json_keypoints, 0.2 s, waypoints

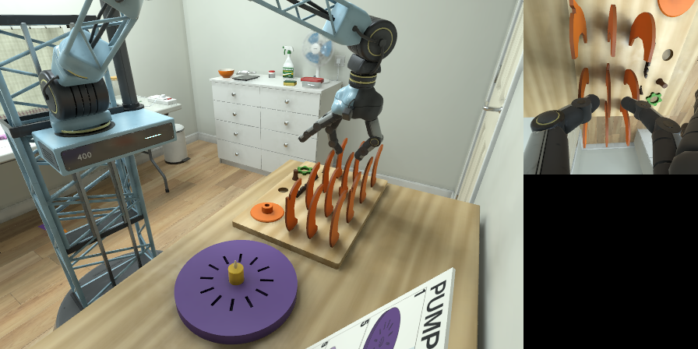R 704 424 167, -10 10 -99, -98 -16 9, 33, tips 0 -30 176, 30 124 157, 0 27 178, -30 124 157. Camera 1031 -283 475, -60 66 -46, 74 67 -1
{"arm": {"points": [716.6, 411.1, 286.0, 730.3, 427.8, 165.0, 677.9, 419.3, 169.6], "thumb": [0.0, -29.7, 175.6], "index": [30.3, 124.2, 157.0], "middle": [0.0, 26.9, 178.0], "ring": [-30.3, 124.2, 157.0]}}

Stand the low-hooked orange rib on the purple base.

{"arm": {"points": [716.7, 410.9, 286.1, 723.8, 426.4, 165.6, 684.7, 420.1, 169.1], "thumb": [0.0, -20.7, 175.6], "index": [30.3, 124.0, 157.4], "middle": [0.0, 21.9, 178.0], "ring": [-30.3, 124.0, 157.4]}}
